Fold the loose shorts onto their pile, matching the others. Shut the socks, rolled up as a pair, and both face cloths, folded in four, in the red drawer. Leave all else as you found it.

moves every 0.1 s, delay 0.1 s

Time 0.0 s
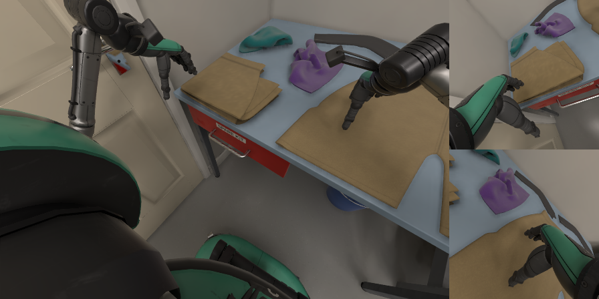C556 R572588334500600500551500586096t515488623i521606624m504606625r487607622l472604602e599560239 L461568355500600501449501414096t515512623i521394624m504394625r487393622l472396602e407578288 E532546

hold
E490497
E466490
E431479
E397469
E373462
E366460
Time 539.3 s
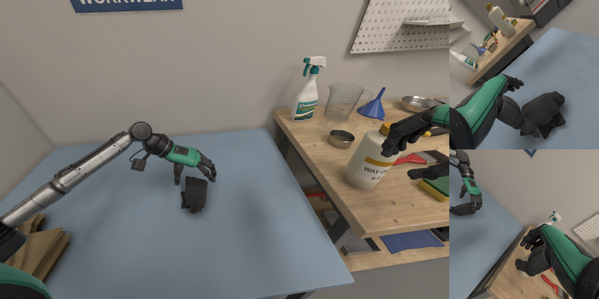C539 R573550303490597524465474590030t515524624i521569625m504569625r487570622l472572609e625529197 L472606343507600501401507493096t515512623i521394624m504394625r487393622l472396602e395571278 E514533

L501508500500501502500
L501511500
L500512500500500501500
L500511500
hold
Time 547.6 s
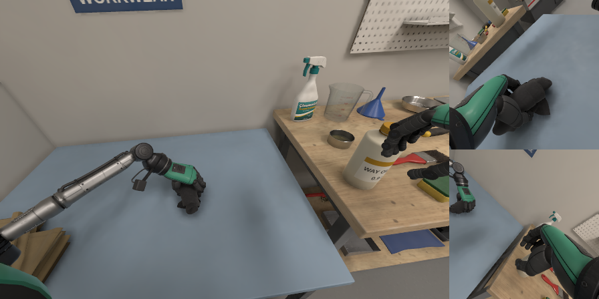C539 R573550303490597524465474590030t515524624i521569625m504569625r487570622l472572609e625529197 L466624342506600501400506494034t515478624i521430625m504429625r487434622l472432609e394574274 E514533

Lr500501500l500501500
Lm500501501
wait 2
Lt500496499i500503500m500502499r500501500l500501500
L499501500499499500500t500491498i500506499m500503499
L498500500t500489498i500507499m500504499
L498500500t500490498r500501500l501501500
L497500500i500505500m500503500r500502500l501502500
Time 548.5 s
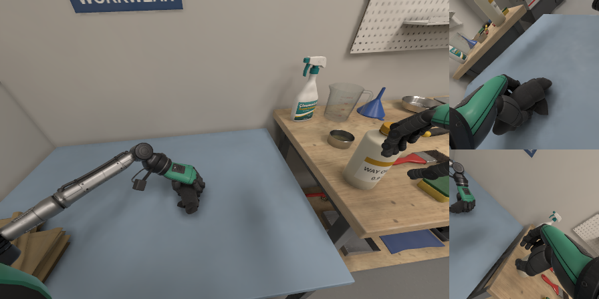C539 R573550303490597524465474590030t515524624i521569625m504569625r487570622l472572609e625529197 L465624342505600500400505493023t515471623i521434625m504432625r487435622l472434609e394574274 E514533

Lt501494499m500503500r500503500
L497500500i500505499l500502500
Lt501494499i500505499m500503500r500503500l500502500
L497500500t500494499i500506499m500503500l500503500
Lr500502500
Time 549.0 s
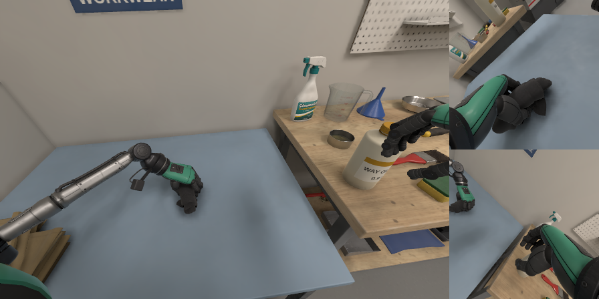C539 R573550303490597524465474590030t515524624i521569625m504569625r487570622l472572609e625529197 L464624342505600500400505493018t516468623i521436625m504435625r487439622l473437609e393573273 E514533

L498501500t500493499i499506499m500503499r500502500l500502500
L499501500i499506498m500504499r500502500l500502500
L499500500t501493498r500502500
Lt501493498i500506498r500502499l500502500
Li500506499
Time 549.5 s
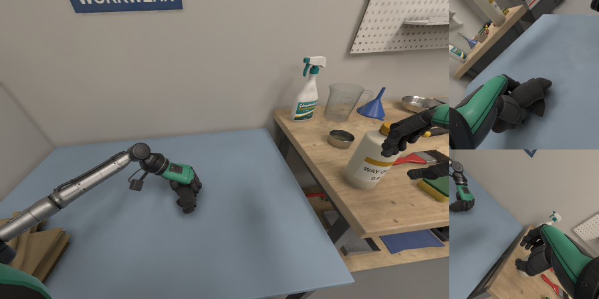C539 R573550303490597524465474590030t515524624i521569625m504569625r487570622l472572609e625529197 L464624342505600500400505493014t515467623i521438625m504438625r487441622l473440609e393573273 E514533

hold
Lr500501500
Lt501493498m500503499
Lt501492498i500506498
Lr500501500l500501500
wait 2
L500499500r500501500
L500497500
L500491500
L500486500
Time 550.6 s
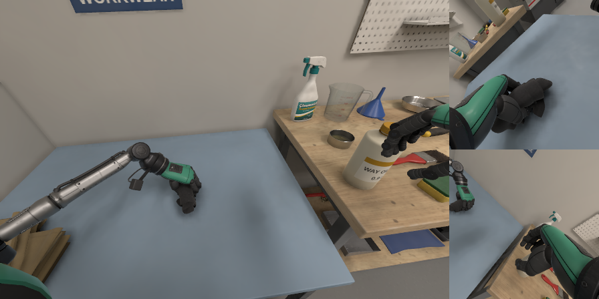C539 R573550303490597524465474590030t515524624i521569625m504569625r487570622l472572609e625529197 L464623342505600500400505493013t515467623i521439625m504438625r487443622l472442609e393573273 E514533

L499481499
L499480499
L498479498
L499479499
L498479498500502499500
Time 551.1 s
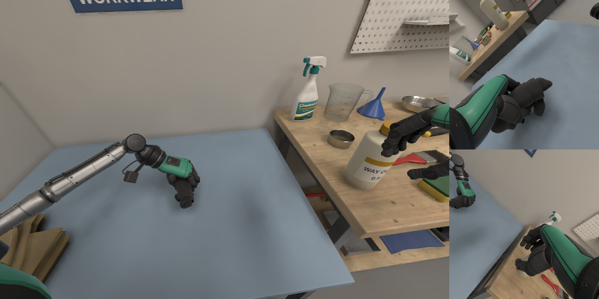C539 R573550303490597524465474590030t515524624i521569625m504569625r487570622l472572609e625529197 L463614342505600500400505493013t515466623i521439625m504438625r487443622l472442609e391569274 E514533

L497480498500504499500
L497479498500505498500
L497479498500505497500
L496480498500505497500
L495480497500505497500
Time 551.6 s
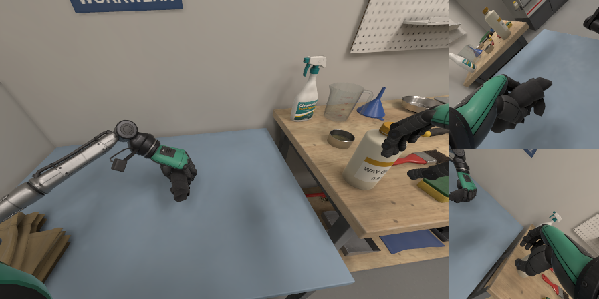C539 R573550303490597524465474590030t515524624i521569625m504569625r487570622l472572609e625529197 L462603341509600500400509500013t515466623i521439625m504438625r487443622l472442609e389566274 E514533

L495480497500505498500
L495480497499505498500
L495480497499505498500
L495481497500505497500
L497488497
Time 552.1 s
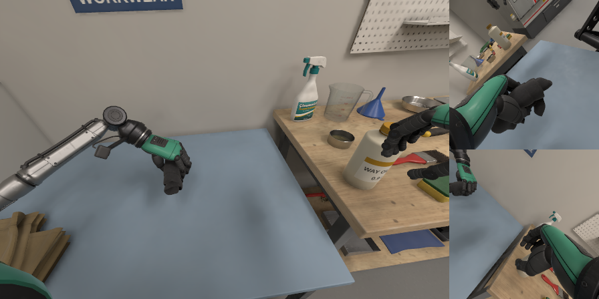C539 R573550303490597524465474590030t515524624i521569625m504569625r487570622l472572609e625529197 L460593339512599499401513508013t515466623i521439625m504438625r487443622l472442609e389564275 E514533

hold
hold
hold
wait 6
B498500502
B496499504
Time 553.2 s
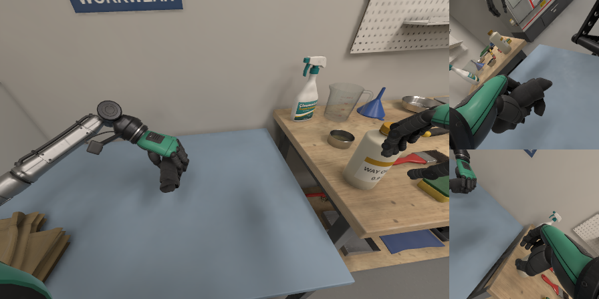C539 R573550303490597524465474590030t515524624i521569625m504569625r487570622l472572609e625529197 L459591339514599499401514510013t515466623i521439625m504438625r487443622l472442609e388564274 E514533

B494499506
B493499507
B492499509
B491498510
B490498511
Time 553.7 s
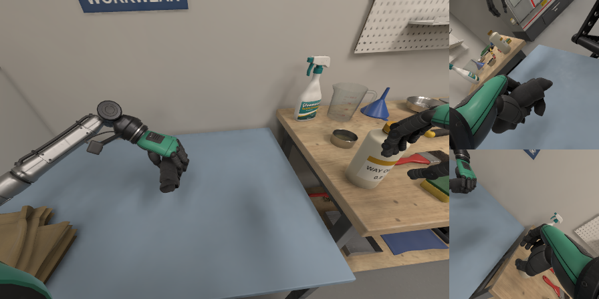C539 R573550303490597524465474590030t515524624i521569625m504569625r487570622l472572609e625529197 L459591339514599499401514510013t515466623i521439625m504438625r487443622l472442609e388564274 E514533

B490498512
B489499512
B489499512
B489498512
B490498512
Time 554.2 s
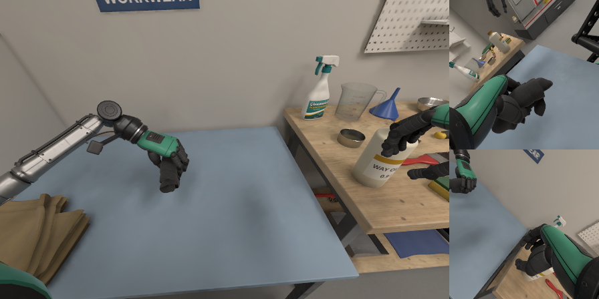C539 R573550303490597524465474590030t515524624i521569625m504569625r487570622l472572609e625529197 L459591339514599499401514510013t515466623i521439625m504438625r487443622l472442609e388564274 E514533

B490498510
B491499509
B492499508
B494499507
B495499506
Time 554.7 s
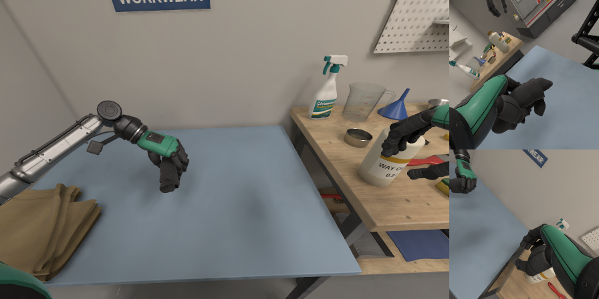C539 R573550303490596524465474590030t515524624i521569625m504569625r487570622l472572609e625529197 L459591339514599499401514510013t515466623i521439625m504438625r487443622l472442609e388564274 E514533

hold
B498500502
hold
B498500502
L500499500 B497499504
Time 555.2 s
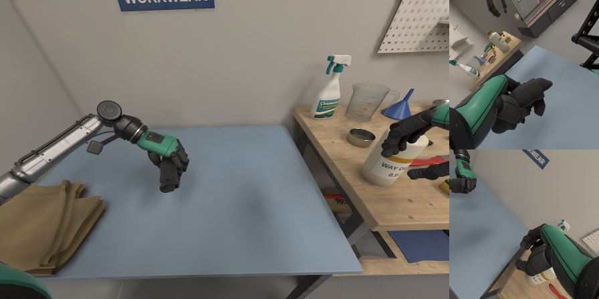C539 R573550303490597524465474590030t515524624i521569625m504569625r487570622l472572609e625529197 L459591339514599499401514510013t515466623i521439625m504438625r487443622l472442609e388563275 E514533

B494499506
B493499507
B492499509
B491498510
B490498511
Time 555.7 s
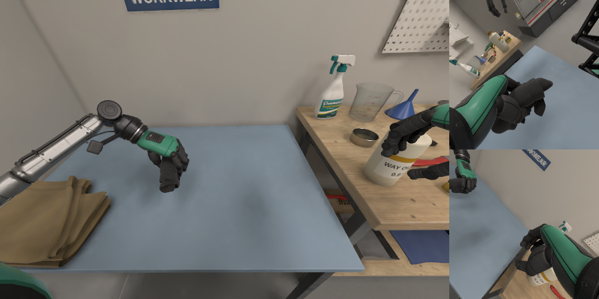C539 R573550303490596524465474590030t515524624i521569625m504569625r487570622l472572609e625529197 L459591339514599499401514510013t515466623i521439625m504438625r487443622l472442609e388564274 E514533

B489499511
B489498512
B489498512
B489498512
B490499511
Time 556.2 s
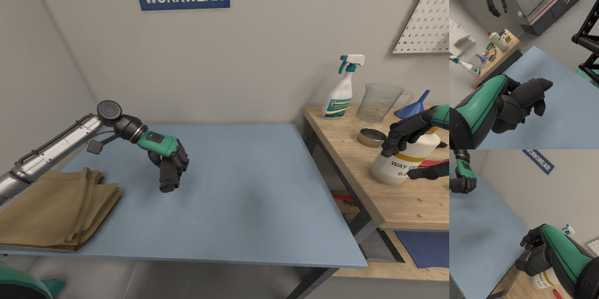C539 R573550303490597524465474590030t515524624i521569625m504569625r487570622l472572609e625529197 L459591339514599499401514510013t515466623i521439625m504438625r487443622l472442609e388564275 E514533

B491499510
B492499509
B492499508
B494499507
B496499505
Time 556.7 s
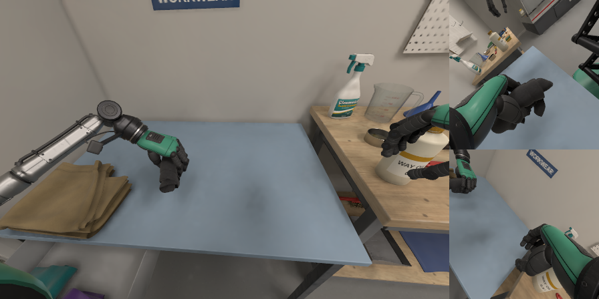C539 R573550303490597524465474590030t515524624i521569625m504569625r487570622l472572609e625529197 L459591339514599499401514510013t515466623i521439625m504438625r487443622l472442609e388564274 E514533

hold
B499500501
B499500502
B497499503
B495499505
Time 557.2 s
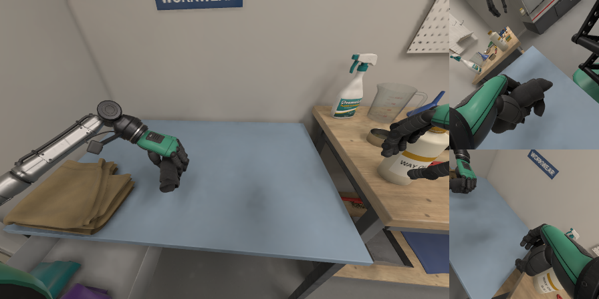C539 R573550303490597524465474590030t515524624i521569625m504569625r487570622l472572609e625529196 L459591339514599499401514510013t515466623i521439625m504438625r487443622l472442609e388563274 E514533

B493499506
B492499508
B491499509
B491499511
B490498512
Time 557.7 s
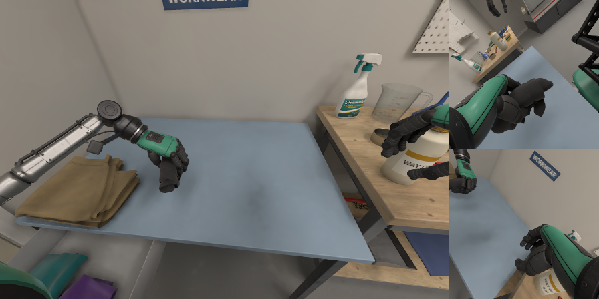C539 R573550303490597524465474590030t515524624i521569625m504569625r487570622l472572609e625529197 L459591339514599499401514510013t515466623i521439625m504438625r487443622l472442609e388564274 E514533

B489498512
B489498512
B489498512
B490498512
B490499510
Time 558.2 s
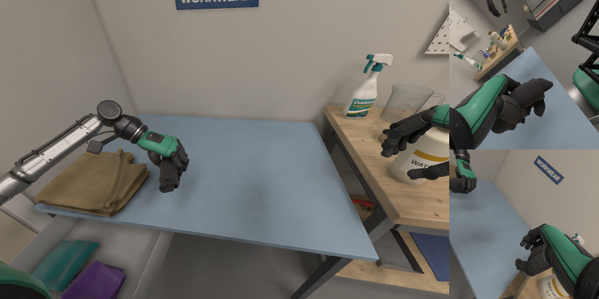C539 R573550303490597524465474590030t515524624i521569625m504569625r487570622l472572609e625529197 L459591339514599499401514510013t514466623i521439625m504438625r487443622l472442609e388564274 E514533

B491499509
B492499508
B494499507
B496499505
B497499503
